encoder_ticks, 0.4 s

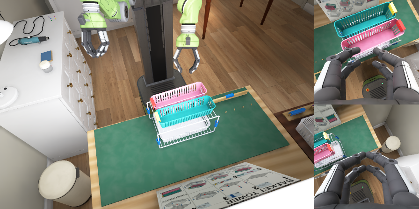R joints 24 -19 96 67 59 -147 149, 506 -388 400, 48 -20 -85, -39 -92 0, 0, tips 19 -8 146, 18 5 146, -18 5 146, -18 -8 146. L joints -24 -2 75 49 36 -110 126, 610 -42 289, 48 -21 -85, -40 -91 0, 28, tips 18 22 146, 18 -22 146, -18 -22 147, -18 22 146. Torso joints 708. Base. Camera 1173 -295 870, -58 11 -80, 28 96 -8
2316,1832,3141,2809,2724,378,3740,0,19,-8,146,18,5,146,-18,5,146,-18,-8,146,1776,2023,2905,2611,2453,795,3478,28,18,22,146,18,-22,146,-18,-22,147,-18,22,146,708,0,0,2048

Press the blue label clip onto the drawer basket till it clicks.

2318,1833,3141,2809,2725,379,3738,0,19,-5,145,18,2,145,-18,2,144,-18,-4,144,1775,2024,2904,2610,2452,795,3479,28,18,22,146,18,-22,146,-18,-22,146,-18,22,146,709,0,1,2049
